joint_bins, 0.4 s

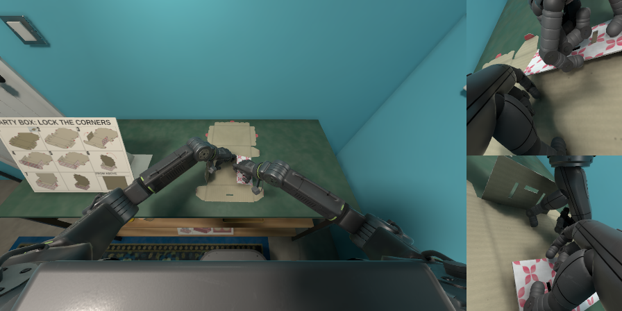R joints 22 35 -52 110 35 -45 13, 444 -27 15, 6 23 -97, 71 67 21, 20, tips 14 17 90, 14 63 92, 5 37 62, -8 34 55, -18 32 50. L joints 35 26 -54 91 49 -57 -10, 506 35 3, 0 0 -100, -56 83 0, 36, tips 15 -6 94, 12 -73 95, 5 -37 63, -8 -34 55, -18 -33 50. Torso joints 725. Base. Head 0 54. Camera 124 1 605, 59 0 -81, 0 -100 0

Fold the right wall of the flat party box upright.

132 130 130 136 129 119 130 86 127 124 128 128 129 128 128 128 128 128 128 128 128 128 128 128 128 128 128 128 128 128 119 128 128 128 128 129 128 128 128 128 128 128 128 128 128 128 128 128 128 128 128 128
